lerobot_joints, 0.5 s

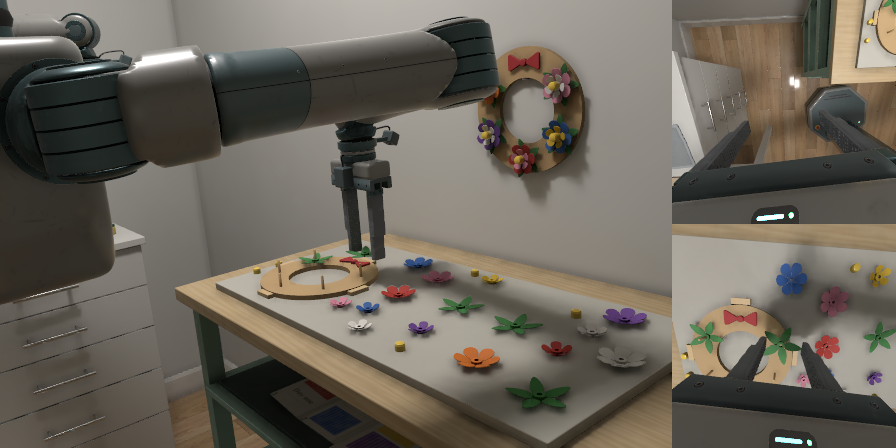R joints 94 24 -101 99 -88 80 -94, 596 -74 80, 0 -1 -100, -19 -98 1, 65. L joints 17 113 -5 129 115 -86 34, 353 475 273, 0 0 -100, 0 -100 0, 128. Torso joints 681. Base. Camera -174 -881 401, 64 73 -23, 74 -67 -9
{"right_j1.pos": 94.0, "right_j2.pos": 24.1, "right_j3.pos": -101.3, "right_j4.pos": 99.3, "right_j5.pos": -88.0, "right_j6.pos": 80.2, "right_j7.pos": -94.4, "right_grip.pos": 51, "left_j1.pos": 17.3, "left_j2.pos": 112.8, "left_j3.pos": -5.1, "left_j4.pos": 129.0, "left_j5.pos": 115.1, "left_j6.pos": -86.3, "left_j7.pos": 33.7, "left_grip.pos": 100, "t1.pos": 681.0, "forward.pos": 0.0, "left.pos": 0.0, "turn_left.pos": 0.0}

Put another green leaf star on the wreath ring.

{"right_j1.pos": 93.1, "right_j2.pos": 22.9, "right_j3.pos": -101.5, "right_j4.pos": 99.3, "right_j5.pos": -88.8, "right_j6.pos": 79.5, "right_j7.pos": -93.2, "right_grip.pos": 50, "left_j1.pos": 17.3, "left_j2.pos": 112.8, "left_j3.pos": -5.1, "left_j4.pos": 129.0, "left_j5.pos": 115.2, "left_j6.pos": -86.3, "left_j7.pos": 33.7, "left_grip.pos": 100, "t1.pos": 681.0, "forward.pos": 0.0, "left.pos": 0.2, "turn_left.pos": 0.0}
